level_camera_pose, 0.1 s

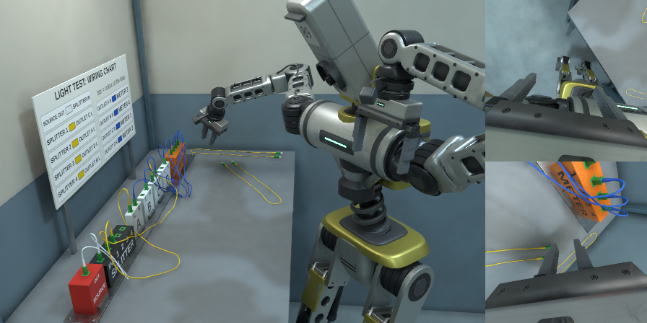R -151 588 1625, -27 88 40, -74 -45 49, 30. L 258 338 809, -10 100 0, -50 -5 86, 110. Base. Camera 726, -1 39 92, 100 3 0
R462647656473588540426455549030 L565585452490600500450495586110 B500500500

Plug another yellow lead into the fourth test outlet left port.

R468653660474581552412457522030
